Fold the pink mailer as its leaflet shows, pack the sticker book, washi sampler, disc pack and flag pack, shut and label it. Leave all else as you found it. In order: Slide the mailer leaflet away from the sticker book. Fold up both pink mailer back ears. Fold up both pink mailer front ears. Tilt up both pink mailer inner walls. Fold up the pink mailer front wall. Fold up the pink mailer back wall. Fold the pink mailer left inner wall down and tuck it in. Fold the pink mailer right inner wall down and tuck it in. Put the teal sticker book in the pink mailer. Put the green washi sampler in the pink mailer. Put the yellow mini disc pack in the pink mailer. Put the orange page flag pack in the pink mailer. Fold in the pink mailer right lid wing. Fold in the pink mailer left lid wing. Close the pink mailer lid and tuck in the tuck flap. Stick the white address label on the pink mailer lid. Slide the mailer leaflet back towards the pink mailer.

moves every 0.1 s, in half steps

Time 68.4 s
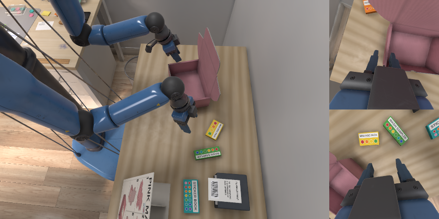C563 R517682326528595485453500412066e425640313 L507680418539592505512500401034e405641417

R501494369497572503512 L483460543500512510500
R501494369494572501500 L483462543500512510500
R499494368492572498504 L487466538500512510500
R499494368490572498500 L489474528500508508500
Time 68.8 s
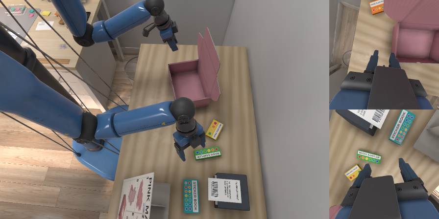C563 R517680294513594468410497456081e430639310 L503671428532595501503500400034e409641417

R499492368489570495500 L492482517499504504500
R498492370485568494500 L496492507500502502500
R498492378485564494500
R498492405487548495500 L500500502
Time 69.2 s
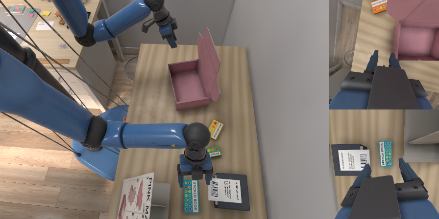C563 R516679270500590457400498497081e437637306 L503670429531595500502500400034e410641417

R499494436489532495500
R500498467492516498500
R500498490
hold
